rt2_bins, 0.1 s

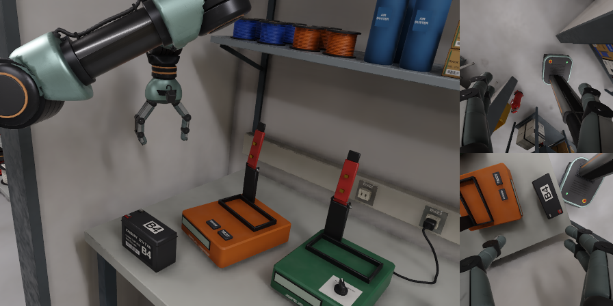R 396 -413 309, -4 -1 -100, -39 92 0, 91, tips 0 -56 146, 12 52 147, -12 52 147. L 314 326 409, 0 0 -100, 0 -100 0, 126, tips 0 75 145, 12 -74 147, -12 -74 147. Camera -486 -512 634, 92 -8 -38, -5 -99 10

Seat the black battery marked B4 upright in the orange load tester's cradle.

0 123 132 111 128 129 139 95 128 136 128 128 120 129 128 120 129 128 128 128 128 128 128 0 128 128 128 128 128 128 128 128 128
